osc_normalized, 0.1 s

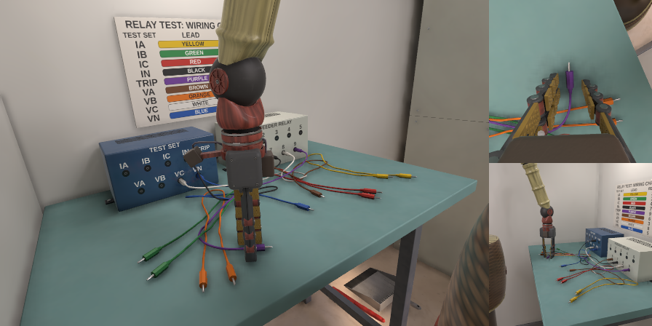R 469 96 21, 0 0 -100, -80 60 0, 37. Base. Camera 138 338 309, 76 -56 -32, -61 -79 -7

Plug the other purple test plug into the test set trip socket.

[0.003, 0.001, -0.001, 0.000, 0.000, 0.000, 0.66, 0.000, 0.000, 0.000]
